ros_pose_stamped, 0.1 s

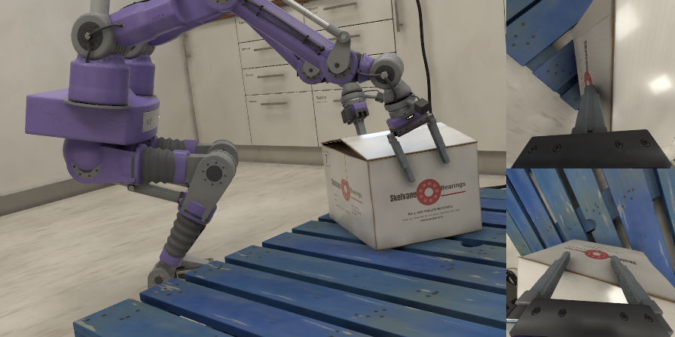R 666 -359 343, 31 4 -95, -92 -22 -31, 80. L 585 -11 330, 9 -35 -93, 23 -90 36, 0. Camera 337 -1705 641, -4 98 -18, 99 2 -13
right_pose: {position: {x: 0.6664, y: -0.3591, z: 0.3433}, orientation: {x: -0.774, y: 0.614, z: -0.109, w: 0.115}}
right_gripper: {position: 0.0799}
left_pose: {position: {x: 0.5847, y: -0.0114, z: 0.3296}, orientation: {x: 0.975, y: 0.121, z: 0.026, w: 0.182}}
left_gripper: {position: 0.0000}

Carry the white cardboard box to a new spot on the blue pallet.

right_pose: {position: {x: 0.6670, y: -0.3519, z: 0.3370}, orientation: {x: -0.775, y: 0.611, z: -0.112, w: 0.113}}
right_gripper: {position: 0.0800}
left_pose: {position: {x: 0.5839, y: -0.0166, z: 0.3236}, orientation: {x: 0.975, y: 0.119, z: 0.024, w: 0.188}}
left_gripper: {position: 0.0002}
